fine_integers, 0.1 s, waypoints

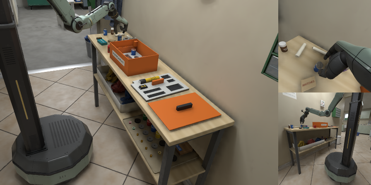R 688 321 891, 0 21 -98, 100 0 0, 27, tips 20 24 148, 20 89 150, 8 52 89, -13 48 79. Base. Camera -27 -1326 1471, 41 72 -55, 89 -46 6
68780,32080,89060,-21159,-21063,-2177,2731,1956,2395,14845,1973,8852,15019,831,5219,8925,-1322,4828,7944,0,0,0

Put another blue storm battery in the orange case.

68879,32705,86060,-21109,-21153,-2145,2459,1956,2595,14845,1973,8552,15019,829,5228,8944,-1324,4827,7954,1,0,0
